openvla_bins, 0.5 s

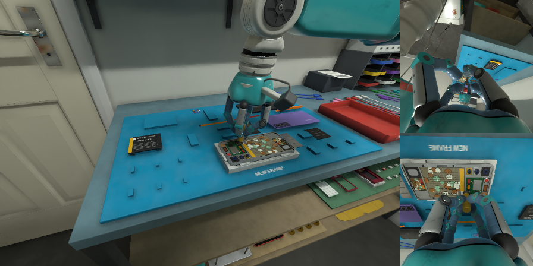R 94 -6 348, -3 82 57, -88 -29 37, 7, tips 0 -10 122, 10 0 122, 0 11 123, -10 0 123. L -237 22 143, 40 68 62, -90 15 41, 6, tips 0 0 123, 19 0 91, 0 -19 91, -19 0 91. Base. Head -27 35. Camera 259, 0 -82 -57

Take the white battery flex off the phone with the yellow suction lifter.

128 125 126 128 128 128 0 128 128 128 128 128 128 128 128 128 128 128 128 128 128 128 128 128 128 12 128 128 128 128 128 128 128 128 128 128 128 128 128 128 128 128 128
